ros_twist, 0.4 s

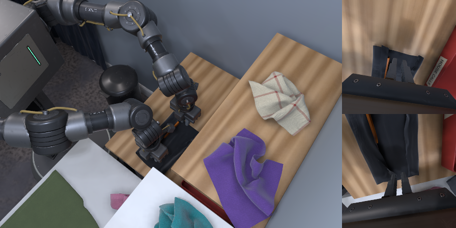R 625 3 850, 4 -1 -100, 97 -22 4, 13. L 666 187 850, 3 -1 -100, 97 -23 3, 13. Base. Camera 858 -269 1842, -23 41 -88, 90 44 -3

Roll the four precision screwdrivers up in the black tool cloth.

right_twist: {linear: {x: -0.005, y: 0.021, z: -0.043}, angular: {x: 0.03, y: 0.06, z: 0.00}}
right_gripper: {position: 0.006}
left_twist: {linear: {x: -0.019, y: -0.013, z: -0.042}, angular: {x: 0.02, y: 0.06, z: 0.00}}
left_gripper: {position: 0.006}
cmd_vel: {linear: {x: 0.000, y: 0.000}, angular: {z: 0.000}}
